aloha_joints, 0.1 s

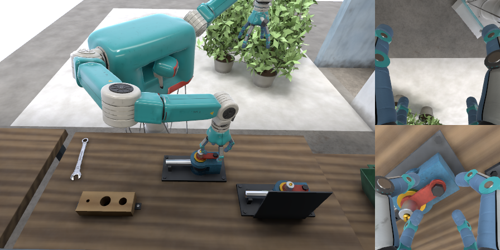R joints 95 32 -88 81 100 -78 102, 498 -74 124, 0 0 -100, 81 -59 0, 63, tips 0 -38 123, 38 0 123, 0 38 123, -38 0 123. L joints 143 100 -114 121 -57 98 -46, 309 372 349, 0 0 -100, 0 -100 0, 126, tips 0 73 123, 73 0 123, 0 -73 123, -73 0 123. Torso joints 462. Base. Camera 758 -487 727, -50 50 -70, 70 72 1
[2.496, 1.745, -1.998, 2.118, -0.995, 1.713, -0.800, 1.00, 0.000, 0.073, 0.123, 0.073, 0.000, 0.123, 0.000, -0.073, 0.123, -0.073, 0.000, 0.123, 1.650, 0.564, -1.537, 1.408, 1.743, -1.353, 1.772, 0.50, 0.000, -0.038, 0.123, 0.038, 0.000, 0.123, 0.000, 0.038, 0.123, -0.038, 0.000, 0.123, 0.462, 0.000, 0.000, 0.000]

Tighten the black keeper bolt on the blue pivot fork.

[2.498, 1.745, -1.996, 2.116, -0.992, 1.716, -0.800, 1.00, 0.000, 0.073, 0.123, 0.073, 0.000, 0.123, 0.000, -0.073, 0.123, -0.073, 0.000, 0.123, 1.681, 0.590, -1.511, 1.433, 1.768, -1.391, 1.780, 0.56, 0.000, -0.042, 0.123, 0.042, 0.000, 0.122, 0.000, 0.043, 0.123, -0.043, 0.000, 0.123, 0.461, 0.000, 0.000, 0.000]
